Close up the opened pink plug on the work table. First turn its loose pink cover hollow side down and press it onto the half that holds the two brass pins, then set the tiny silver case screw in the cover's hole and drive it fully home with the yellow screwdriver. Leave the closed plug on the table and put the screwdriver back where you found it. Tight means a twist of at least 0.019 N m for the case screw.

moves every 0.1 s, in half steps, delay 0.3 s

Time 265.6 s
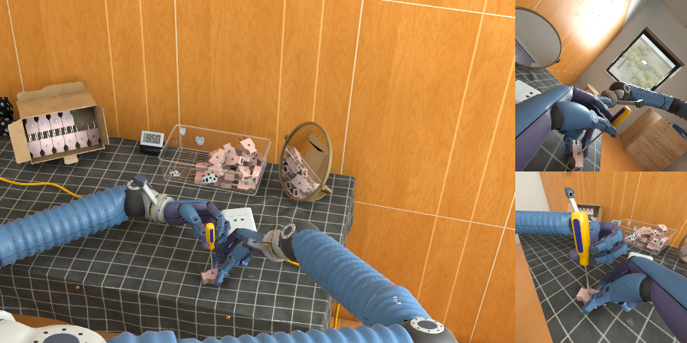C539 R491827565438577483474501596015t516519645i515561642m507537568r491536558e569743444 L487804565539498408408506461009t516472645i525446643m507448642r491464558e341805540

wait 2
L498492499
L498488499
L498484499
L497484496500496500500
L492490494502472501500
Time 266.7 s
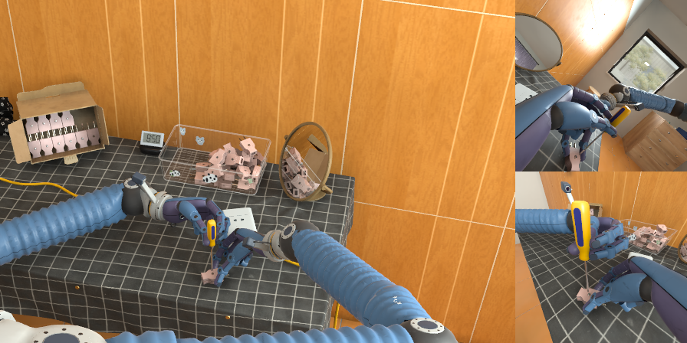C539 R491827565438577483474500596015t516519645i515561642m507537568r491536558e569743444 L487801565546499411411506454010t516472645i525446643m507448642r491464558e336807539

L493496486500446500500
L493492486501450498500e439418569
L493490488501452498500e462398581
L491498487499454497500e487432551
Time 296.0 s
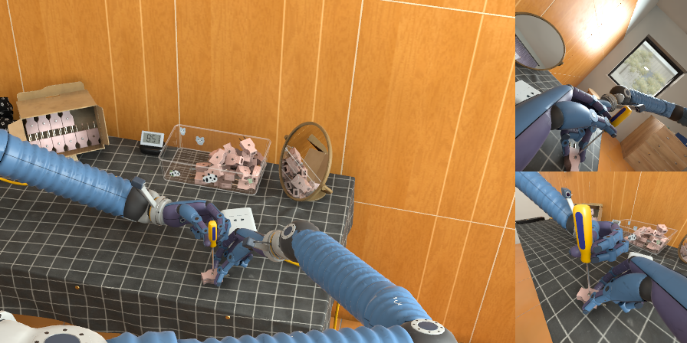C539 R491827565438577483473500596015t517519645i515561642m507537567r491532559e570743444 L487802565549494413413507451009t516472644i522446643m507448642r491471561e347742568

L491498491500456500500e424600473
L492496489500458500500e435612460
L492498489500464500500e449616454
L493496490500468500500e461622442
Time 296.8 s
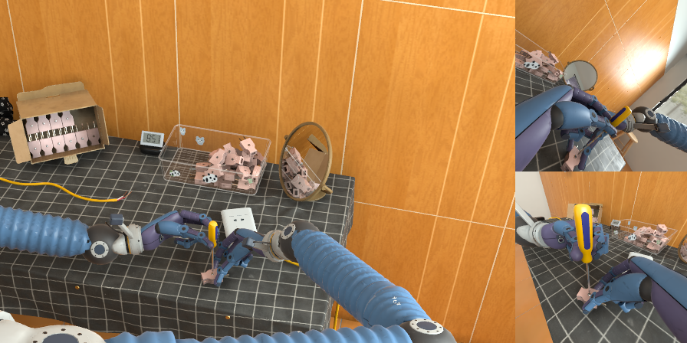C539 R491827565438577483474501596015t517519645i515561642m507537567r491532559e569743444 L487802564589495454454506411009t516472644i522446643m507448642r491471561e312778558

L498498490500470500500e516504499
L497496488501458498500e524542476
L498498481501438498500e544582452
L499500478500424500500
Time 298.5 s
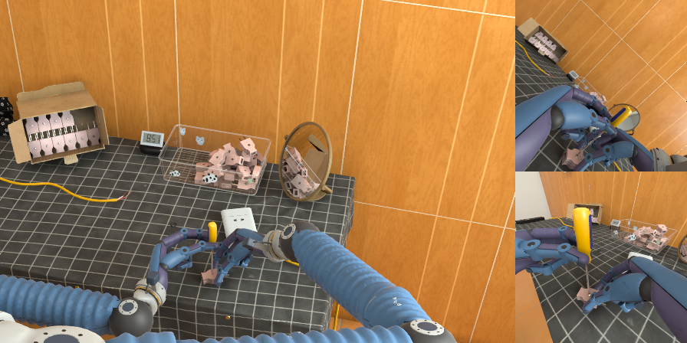C539 R491827565438577483474500596015t517519645i515561642m507537567r491532559e569743444 L486803563589495546546506411009t516472644i522446643m507448642r491471561e331809537

L498502499
L496502498500504500500
L496500503500516500500
L494500508500530500500e455466530
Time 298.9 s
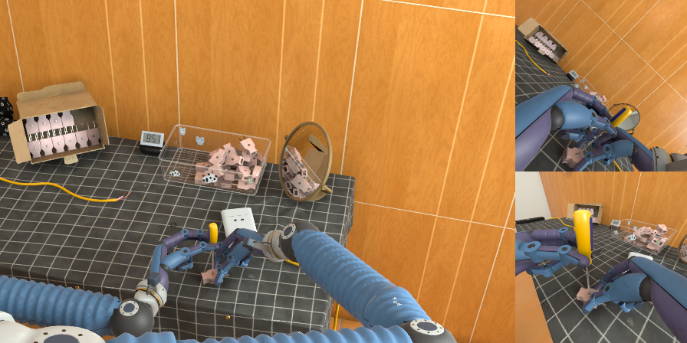C539 R491827565438577483474501596015t517519645i515561642m507537567r491532559e569743444 L486803562589495546546506411009t516472644i522446643m507448642r491471561e332810537

L493500510500538500500e445456536
L493500510500540500500e445454536
L496500509500542500500e451454534
L496500509499542502500e456454532
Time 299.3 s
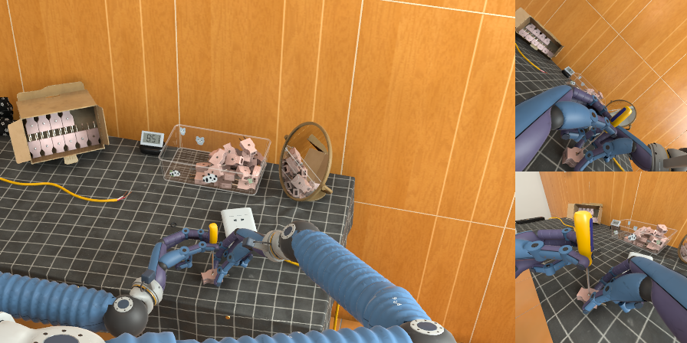C539 R491827565438577483474501596015t517519645i515561642m507537567r491532559e569743444 L486804563593494536536507407009t516472644i522446643m507448642r491471561e327807540

L496500509499540502500e462458529
L496500509499540502500e469464523
L498500510500542500500e475472515
L498500510500540500500
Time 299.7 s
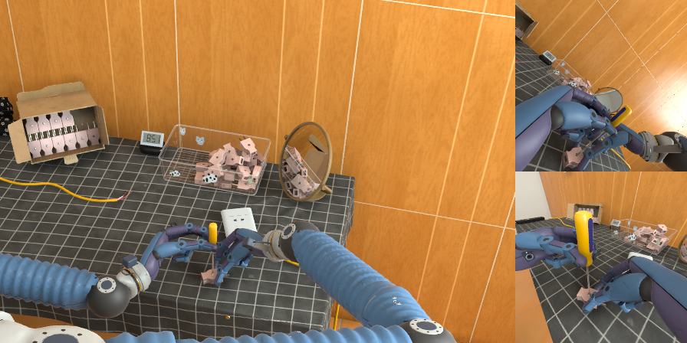C539 R491827565438577483474501596015t517519645i515561642m507537567r491532559e569743444 L486804563600494508508506401009t517472644i522446643m507448642r491471561e317797547

L497500505499526502500
hold
hold
hold
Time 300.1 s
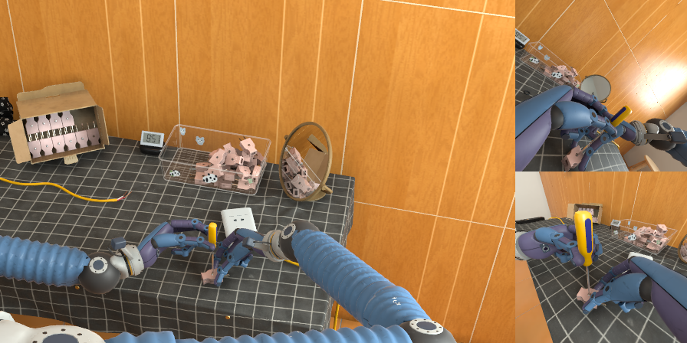C539 R491827565438577483474501596015t517519645i515561642m507537567r491532559e569743444 L486804564598494480480506402009t517472644i522446643m507448642r491471561e311791551

L498496499
L498492499
L498490499
hold
hold
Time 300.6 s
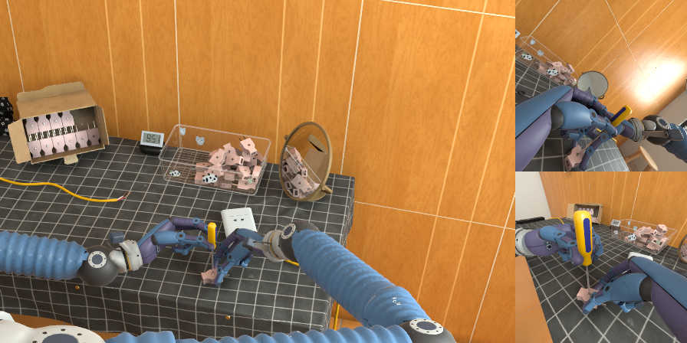C539 R491827565438577483474501596015t517519645i515561642m507537567r491532559e569743444 L486804564597495476476506403009t517472644i522446643m507448642r491471561e310790551

hold
L498498499
hold
hold
hold
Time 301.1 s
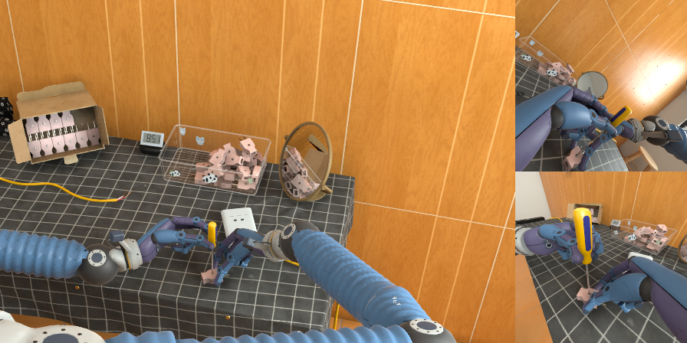C539 R491827565438577483474501596015t517519645i515561642m507537567r491532559e569743444 L486803564597495476476506403009t516472644i522446643m507448642r491471561e310790552

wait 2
L497496496
L497498496
L498500499
L498500499
L498500499
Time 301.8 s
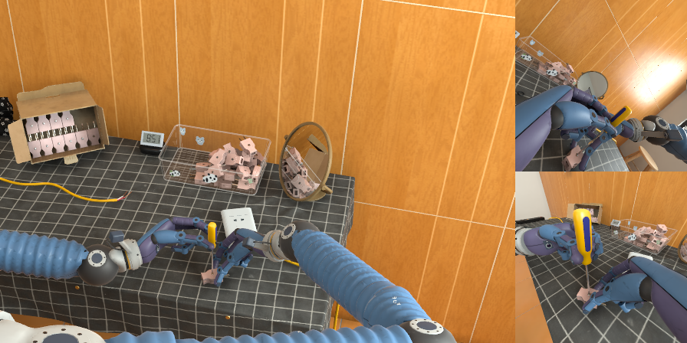C539 R491827565438577483474501596015t517519645i515561642m507537567r491532559e569743444 L486803564597495476476506403009t516472644i522446643m507448642r491471561e310790551

hold
hold
hold
hold
hold
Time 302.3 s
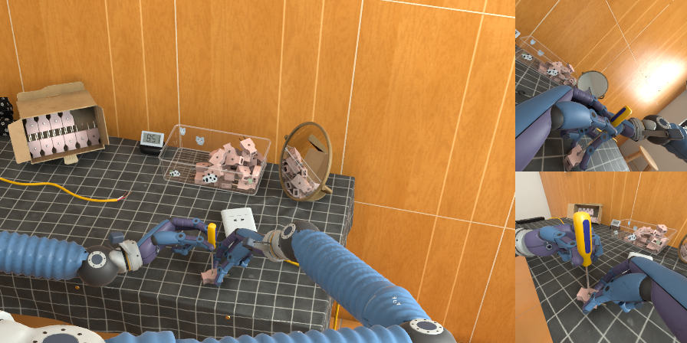C539 R491827565438577483474501596015t517519645i515561642m507537567r491532559e569743444 L486804564597495476476506403009t516472644i522446643m507448642r491471561e310790551

L499496502501514498500
L502494505501530498500e500528482
L501496507500532500500e503526484
L501500507499526502500e509496504
L502498505500522500500
L502498505500524500500e530396563
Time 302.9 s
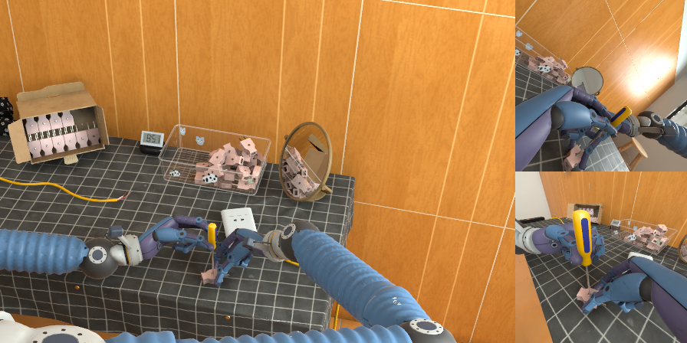C539 R491827565438577483474501596015t517519645i515561642m507537567r491532559e569743444 L486804564594494466466506406009t516472644i522446643m507448642r491471561e309793549

L500498504502528501500e544370571
L502498505502532501500
L503498504499536502500
L504498506499536502500
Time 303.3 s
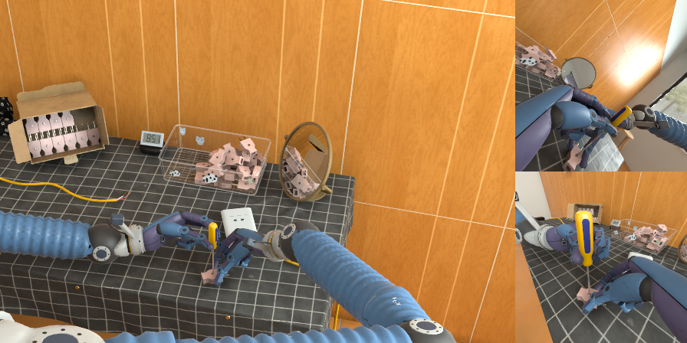C539 R491827565438577483474501596015t517519645i515561642m507537567r491532559e569743444 L487804565585494448448506415009t517472644i522446643m507448642r491471561e312784555

L504498506502538501500
L505498504502538501500
L507498503501538503500
L508498502500536500500e582482494
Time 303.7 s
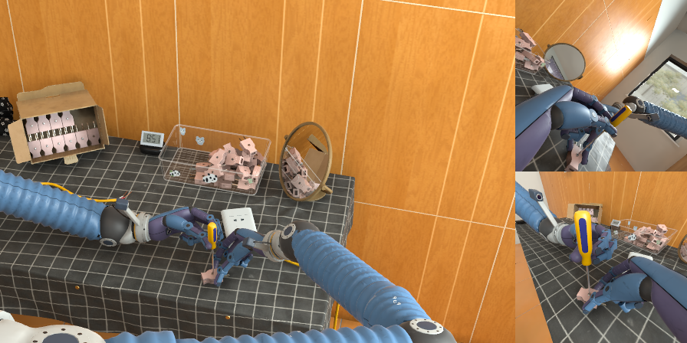C539 R491827565438577483474501596015t517519645i515561642m507537567r491532559e569743444 L487804565570494428429506430009t517472644i522446643m507448642r491471561e325757566

L508498502500536500500e576508489
L506498501500538500500e574522484
L508498502500538500500
L506498501500530500500
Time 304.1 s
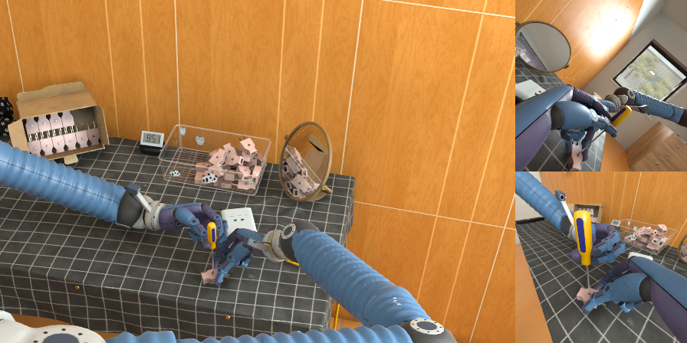C539 R491827565438577483474501596015t517519645i515561642m507537567r491532559e569743444 L487804565548494413413506452009t517471644i522446643m507448642r491471561e342746568

L504498497500516500500
hold
hold
hold
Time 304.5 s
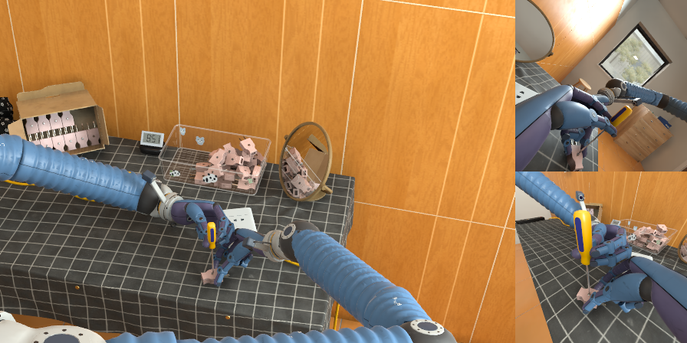C539 R491827565438577483474500596015t517519645i515561642m507537567r491532559e570743444 L487804566526495404404506473009t517471644i522446643m507448642r491471561e356747565

hold
hold
Le519502493
Le525490494
Le529486494
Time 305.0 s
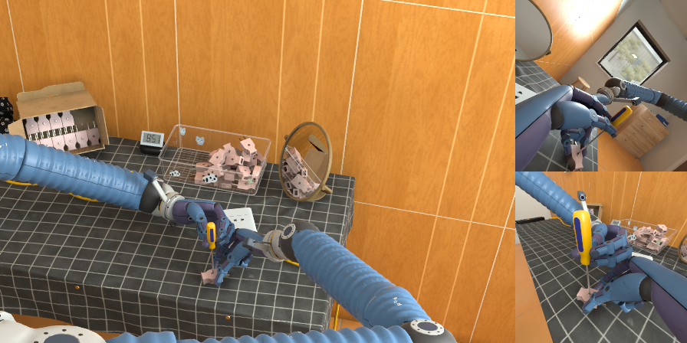C539 R491827565438577483474500596015t517519645i515561642m507537567r491532559e570743444 L487804566525495403404506474009t517471644i522446643m507448642r491471561e357747565

L499494497
L500488496
L500486496
L499486497501496498500
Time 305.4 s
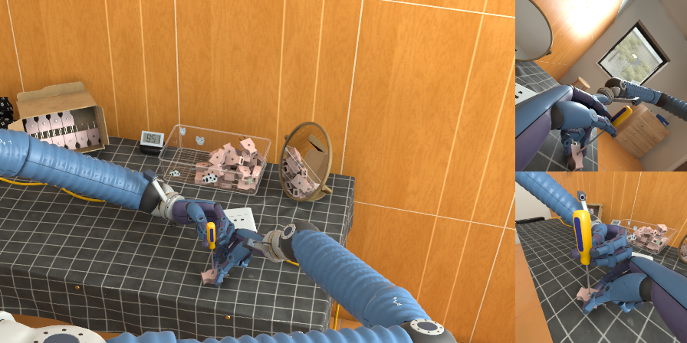C539 R491827565438577483474500596015t517519645i515561642m507537567r491532559e569743444 L487804566526495403404506474009t517471644i522447643m507448642r491471561e360744565

L493490497500476500500
L487494494500452500500e404506521
L481496493501434498500e362536517
L483496490501428498500e347586501
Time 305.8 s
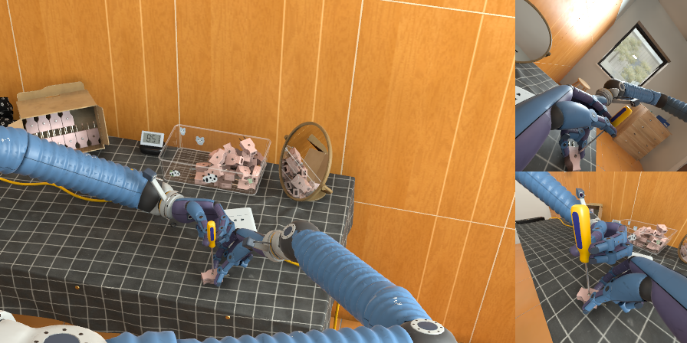C539 R491827565438577483474500596015t517519645i515561642m507537567r491532559e569743444 L488802565528495404404506471009t516472644i522446643m507448642r491471561e359742565

L484498488500438500500e371610484
L487500490499454502500e413604474
L493496492498464499500e439594469
R499498497 L493498490498466499500e450604461
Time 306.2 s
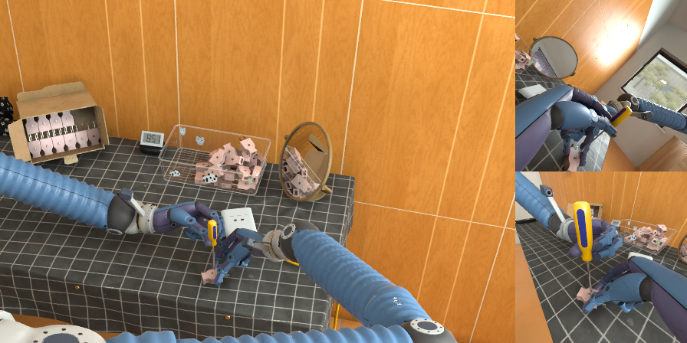C539 R491827565438577483474501596015t517519645i515562642m507537567r491532559e569743444 L487802565567495426427507433009t516472644i522446643m507448642r491471561e332748568

L493498490500466500500e457616451
R498496499 L493496492501468498500e467606447
L493498490501470498500e483582457
L495496491501470498500e495546473
